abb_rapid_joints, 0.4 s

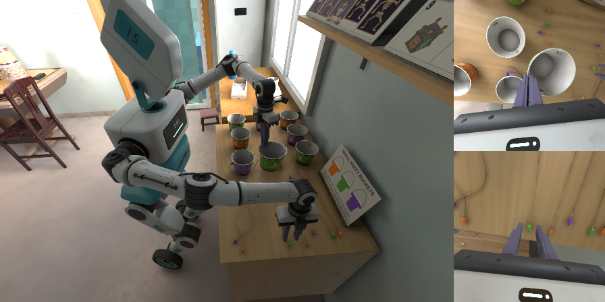R joints 97 16 -117 42 -70 79 -85, 638 -235 46, 2 -5 -100, 95 30 0, 33. L joints 117 29 -106 89 -67 81 92, 505 106 201, 8 -11 -99, 57 -81 14, 1. Torso joints 266. Base. Camera 507 -621 799, -18 72 -67, 98 21 -4
T_ROB_R: MoveAbsJ [96.7,16.4,-117.1,41.7,-69.8,78.7,-85.5], vmax, fine, tool0;
T_ROB_R: g_MoveTo 32.9;
T_ROB_L: MoveAbsJ [117.2,28.9,-105.5,88.6,-66.6,81.2,91.6], vmax, fine, tool0;
T_ROB_L: g_MoveTo 1.2;
Set_torso [265.6];
Set_base [0.0,0.0,0.0];

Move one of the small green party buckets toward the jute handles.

T_ROB_R: MoveAbsJ [96.7,16.5,-117.0,41.8,-69.8,78.7,-85.4], vmax, fine, tool0;
T_ROB_L: MoveAbsJ [103.9,12.0,-103.3,73.7,-70.3,76.3,65.1], vmax, fine, tool0;
T_ROB_L: g_MoveTo 0.0;
